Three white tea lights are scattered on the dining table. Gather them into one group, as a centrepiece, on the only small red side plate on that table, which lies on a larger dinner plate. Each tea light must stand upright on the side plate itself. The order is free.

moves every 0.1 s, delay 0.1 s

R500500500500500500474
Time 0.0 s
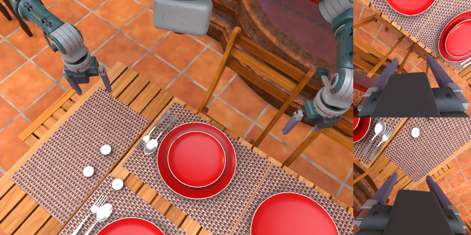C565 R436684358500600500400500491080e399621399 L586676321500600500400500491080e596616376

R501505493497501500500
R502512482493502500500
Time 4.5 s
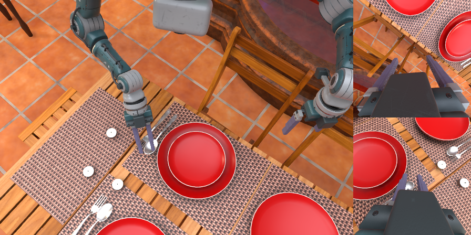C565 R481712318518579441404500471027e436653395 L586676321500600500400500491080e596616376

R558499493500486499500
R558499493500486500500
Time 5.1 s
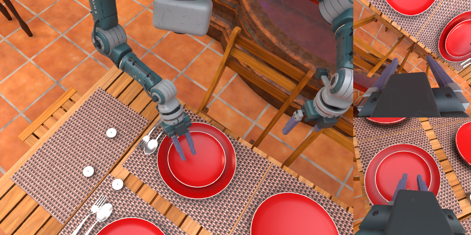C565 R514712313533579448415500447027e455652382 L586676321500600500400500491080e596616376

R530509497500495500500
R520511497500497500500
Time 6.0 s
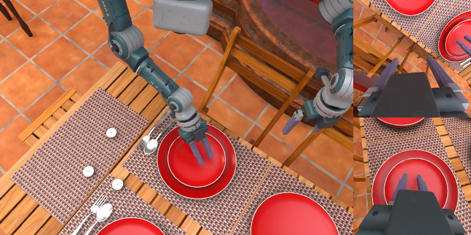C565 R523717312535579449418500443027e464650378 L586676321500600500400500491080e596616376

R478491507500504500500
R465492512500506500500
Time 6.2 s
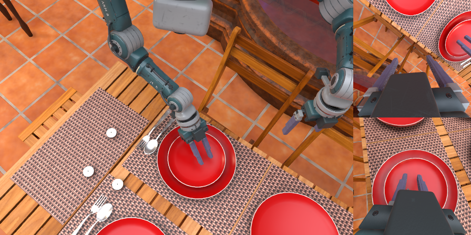C565 R521716312535579449417500444027e460651380 L586676321500600500400500491080e596616376

R457496514500507500500
R450499516500509500500
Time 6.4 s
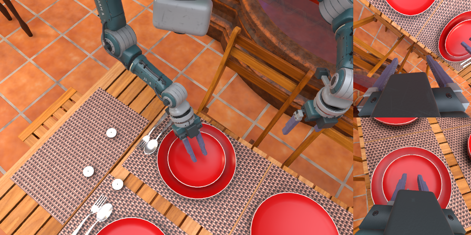C565 R514714315533579448415500447039e454654385 L586676321500600500400500491080e596616376

R445500517500510500500
R444501518500511500500e461500528
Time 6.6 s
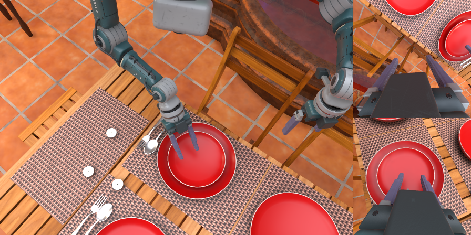C565 R504714318529579446412500453054e446655390 L586676321500600500400500491080e596616376

R443502518500512500500e462497528
R443502518500512500500
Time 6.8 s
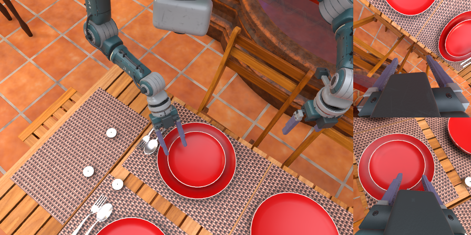C565 R493714322525579444409500459054e438654396 L586676321500600500400500491080e596616376

R443501519500512500500
R444501518500512501500
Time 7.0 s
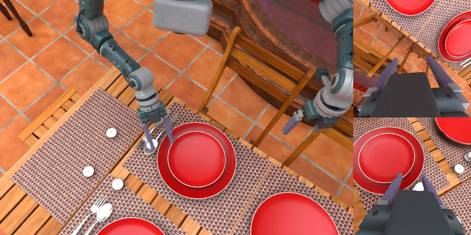C565 R482714326521579442406501467054e432653402 L586676321500600500400500491080e596616376

R444501518500512501500
R445501517500511501500
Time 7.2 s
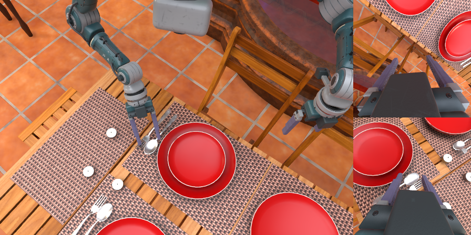C565 R471714329516579441403500474054e427650407 L586676321500600500400500491080e596616376

R447501517500510500500
R453501515500509500500
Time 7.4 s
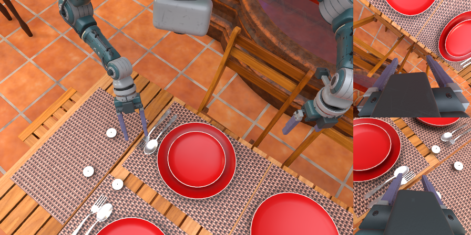C565 R461714333512579440402500481054e421647412 L586676321500600500400500491080e596616376

R460501513500507500500
R468500511500506500500
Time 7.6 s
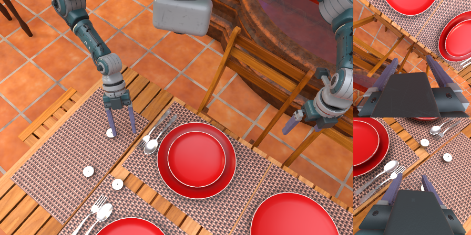C565 R450715337508579439401500488054e418643415 L586676321500600500400500491080e596616376

R475500508500504500500
R483500505500503501500
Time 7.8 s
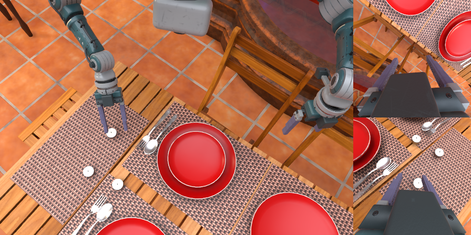C565 R446715338506579439400501491054e416641417 L586676321500600500400500491080e596616376

R490501503
hold
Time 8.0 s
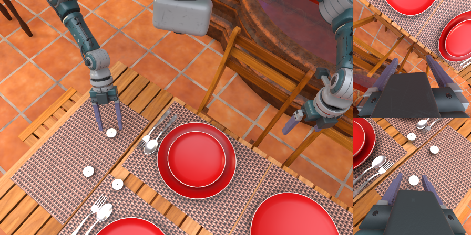C565 R443715339505579439400500492054e415640418 L586676321500600500400500491080e596616376

hold
hold
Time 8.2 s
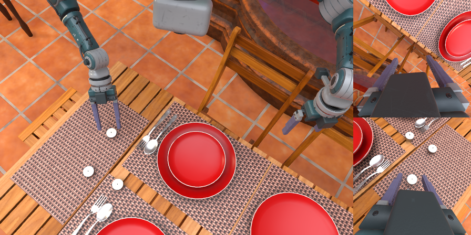C565 R442715339505579439400500492054e415640418 L586676321500600500400500491080e596616376

R500509500
R500517500
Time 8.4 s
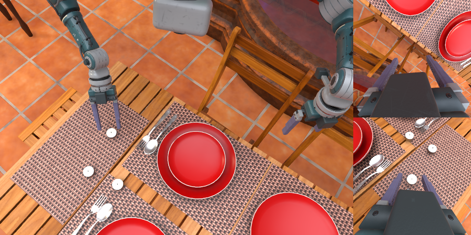C565 R442715339505579439400500492054e416641418 L586676321500600500400500491080e596616376

R500522500
R501522500500500500484
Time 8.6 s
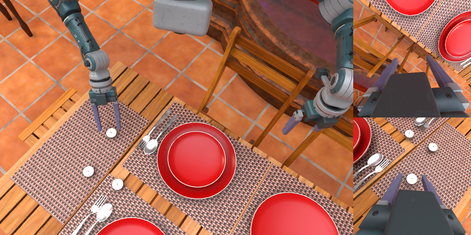C565 R442719339505579439400500492054e418643418 L586676321500600500400500491080e596616376

R500519500
R500514500
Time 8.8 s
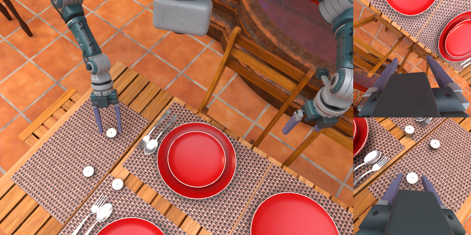C565 R442724339504579439400500492050e420645417 L586676321500600500400500491080e596616376

R500507500
hold
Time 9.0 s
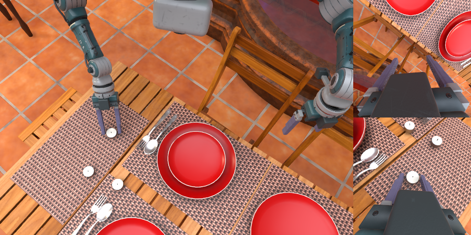C565 R442726339504579439400500492038e421645417 L586676321500600500400500491080e596616376

hold
R500500500500500500489
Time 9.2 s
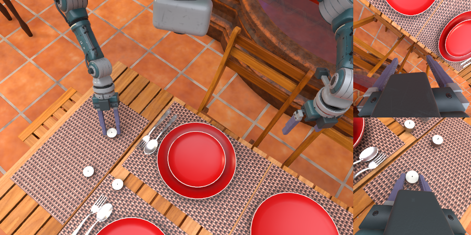C565 R442726339504579439400500492038e421646417 L586676321500600500400500491080e596616376

R500501500
hold
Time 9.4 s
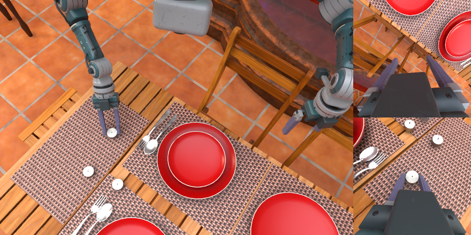C565 R442726339504579439400500492037e421646417 L586676321500600500400500491080e596616376

hold
R500490500
R502478499500499500500
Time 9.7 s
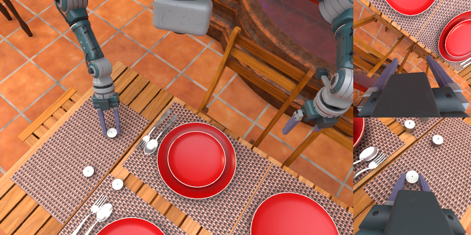C565 R442726339504579439400500492037e421645417 L586676321500600500400500491080e596616376

R511469496500497500500e484488497
R523469492500495500500
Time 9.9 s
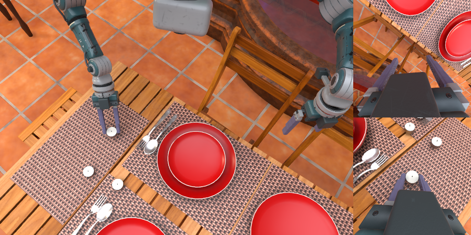C565 R444719339505579439400500491037e418643417 L586676321500600500400500491080e596616376

R539477487500492499500
R549487483500491499500
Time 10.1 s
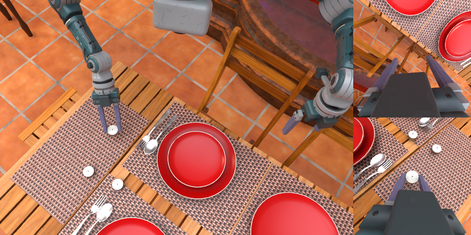C565 R448715337507579439401499488037e417643415 L586676321500600500400500491080e596616376

R555494481500490499500
R556497481500489500500
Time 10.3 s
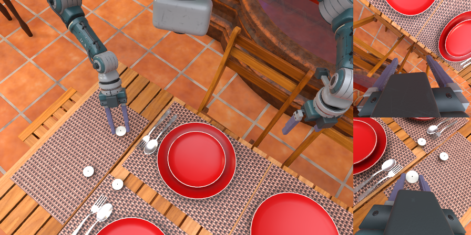C565 R461713333512579440402500480037e421647410 L586676321500600500400500491080e596616376

R556499482500488500500
R557499482500488500500
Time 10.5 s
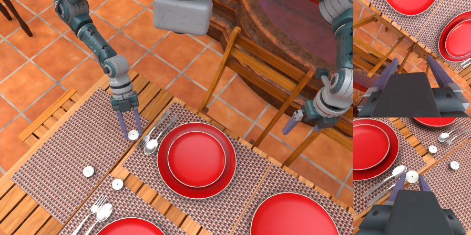C565 R469713330516579441403500474037e427650405 L586676321500600500400500491080e596616376

R557499482500488500500
R556499482500488499500
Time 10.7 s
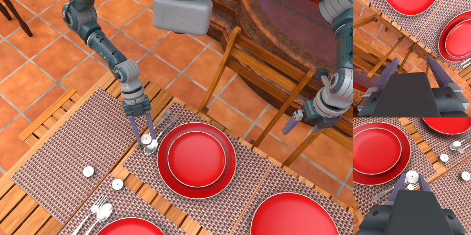C565 R480712326520579442406500467037e433653400 L586676321500600500400500491080e596616376

R556499482500488499500
R556499482500489499500
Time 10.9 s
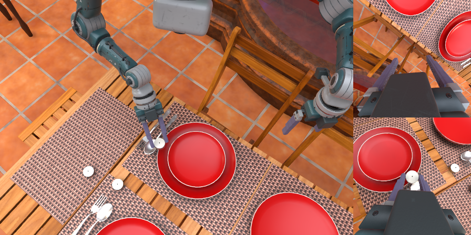C565 R493712322526579444409500457037e439654394 L586676321500600500400500491080e596616376

R556499482500489500500
R554500483500490500500
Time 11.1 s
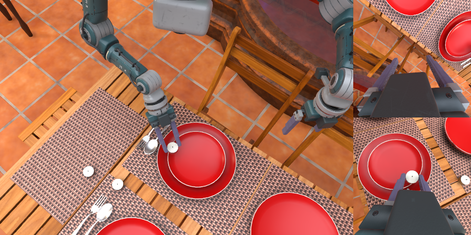C565 R502712319529579446412500453037e447654388 L586676321500600500400500491080e596616376

R547502485500492500500
R539505488500494500500
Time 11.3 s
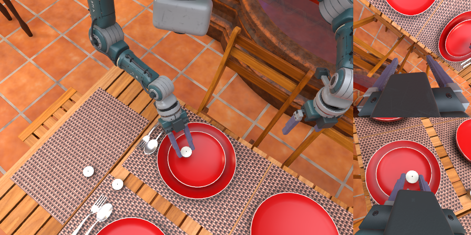C565 R514713315533579448416500446037e455653383 L586676321500600500400500491080e596616376

R529509491500496500500
R520511494
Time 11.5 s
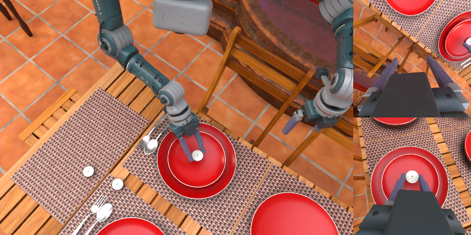C565 R519714313534579449417500444037e461651379 L586676321500600500400500491080e596616376

R510510497
R504507499
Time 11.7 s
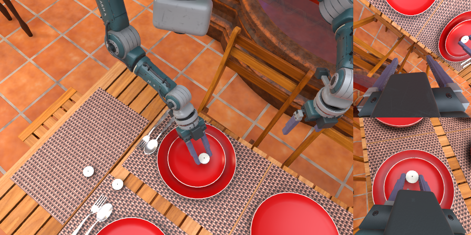C565 R523716312535579450418500443037e464650378 L586676321500600500400500491080e596616376

R501504499
hold
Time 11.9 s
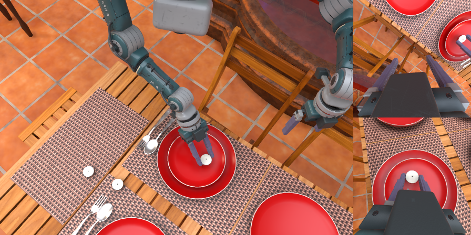C565 R523717312535579449418500443037e465650378 L586676321500600500400500491080e596616376

hold
hold
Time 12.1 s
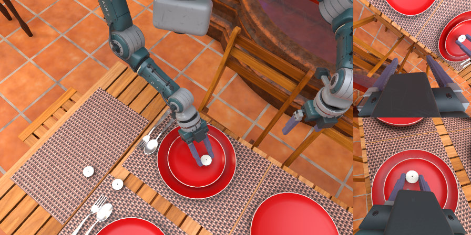C565 R523717311535579449418500443037e465649378 L586676321500600500400500491080e596616376

R500506500
R500513500
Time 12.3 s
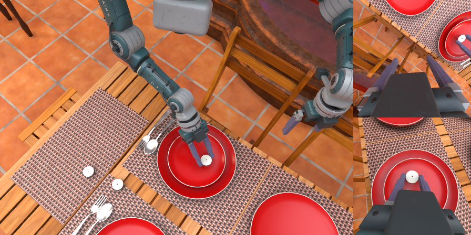C565 R523718312535579449418500443037e465649377 L586676321500600500400500491080e596616376

R500515500
R500512501500499500512
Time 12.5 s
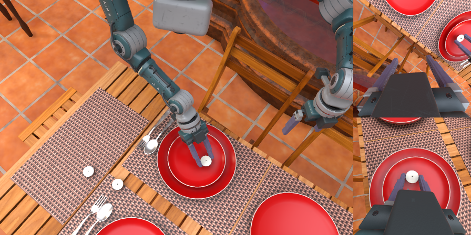C565 R523721311535579449418500443037e467649377 L586676321500600500400500491080e596616376

R500506500
R499503500500500500500
